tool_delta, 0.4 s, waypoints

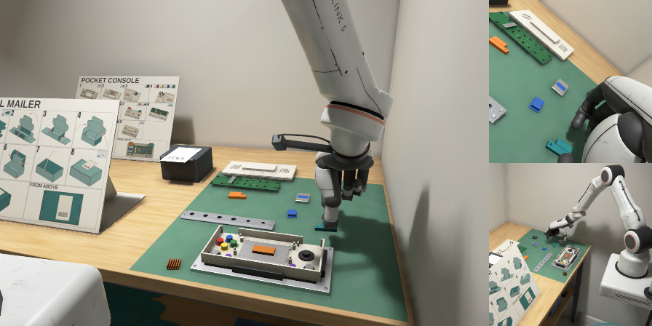R 162 366 621, 1 100 2, 18 -2 98, 25, tips 24 34 155, 24 99 156, 9 62 105, -14 58 93, -30 55 84. Base. Camera 1199, -1 36 93, 100 4 0

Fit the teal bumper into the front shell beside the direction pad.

R500499524500500503494t500503500i500498500m500500501r500499500l500500501
